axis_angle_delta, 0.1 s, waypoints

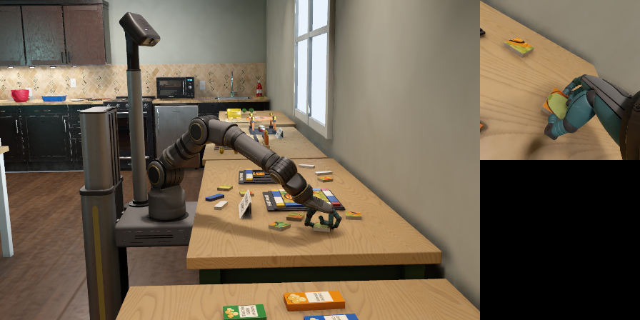R 547 -324 6, 8 23 -97, 94 -33 0, 29, tips 13 11 91, 13 68 92, 5 37 59. Base. Camera 256 -1680 476, 4 98 -19, 100 -4 -1

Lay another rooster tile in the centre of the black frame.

position: -0.3 2.5 2.1; rotation: -0.03 0.02 -1.00 0.4; gripper: 1.4; thumb: 0.0 0.5 -0.2; index: 0.1 -0.6 -0.2; middle: 0.0 0.0 -0.2
base: 0.0 0.0 0.0
